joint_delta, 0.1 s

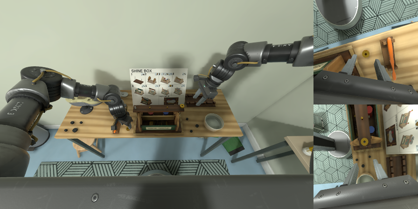R joints 106 37 -124 101 -50 17 -121, 528 -238 1051, -3 28 -96, 99 10 0, 44. L joints 81 25 -119 99 -58 -13 133, 462 200 871, 0 0 -100, 49 87 0, 52. Torso joints 862. Base. Camera 124 -1 1555, 60 -1 -80, -1 -100 0

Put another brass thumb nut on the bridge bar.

R507464493497488498467500 L500501500499501500498500 B500500500
